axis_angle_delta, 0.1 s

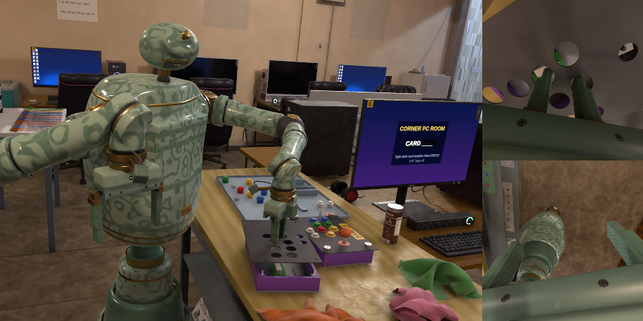R 274 -436 1111, 0 1 -100, -40 -92 -1, 110. L 438 22 937, 1 1 -100, 18 98 1, 27. Base. Camera 742 -1028 1463, -37 89 -27, 91 40 7

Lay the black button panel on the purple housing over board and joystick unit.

right position: 0.0 0.0 0.0
left position: 0.1 0.1 0.1; gripper: 0.0
base: 0.0 0.0 0.0
